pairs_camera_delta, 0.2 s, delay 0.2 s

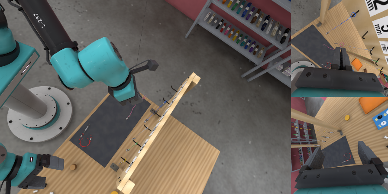R -321 258 535, 60 46 65, -71 68 17, 94. L -32 7 526, 37 52 77, 16 78 -60, 3. Camera 897, 20 -34 -92

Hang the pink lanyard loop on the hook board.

R: position x=+0 y=+0 z=+0 | L: position x=+74 y=-50 z=+12 rotation rx=+2.6 ry=+13.1 rz=+9.1 grip=-3
